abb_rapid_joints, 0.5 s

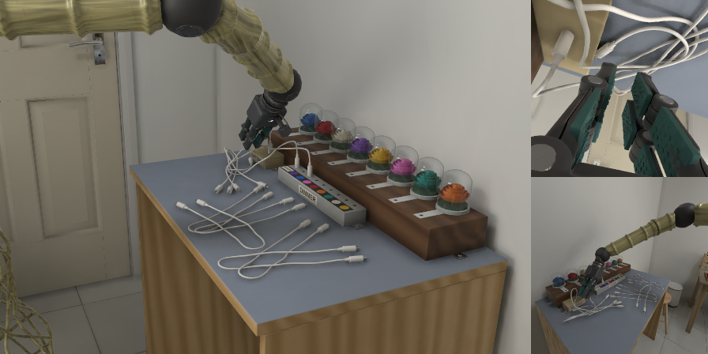R joints 95 12 57 74 -28 -45 98, 796 182 87, -22 61 -76, -94 -33 1, 19. Torso joints 713. Base. Camera 460 -1414 591, 22 91 -35, 97 -23 1
MoveAbsJ [95.2,11.5,57.0,74.0,-27.8,-44.7,98.2], vmax, fine, tool0;
g_MoveTo 18.9;
Set_torso [713.1];
Set_base [0.0,0.0,0.0];

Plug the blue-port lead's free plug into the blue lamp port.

MoveAbsJ [91.4,14.0,58.0,75.5,-25.5,-37.4,98.2], vmax, fine, tool0;
Set_torso [715.2];
Set_base [0.1,0.0,0.0];
